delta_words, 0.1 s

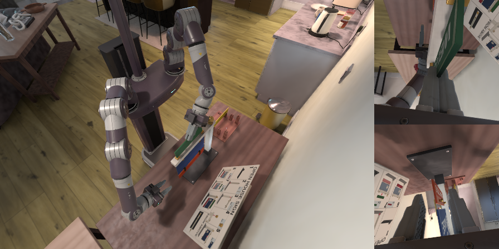R -132 912 253, 56 55 62, -74 -2 68, 36. L -6 657 397, -35 73 -58, 76 -14 -64, 4. Base. Camera 1071, -2 81 58, 100 2 0

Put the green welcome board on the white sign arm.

R right 0 tipaway 0 L right 2 down 1 near 1 tipaway 2 ccw 1 tipleft 3 close 4 B500500500
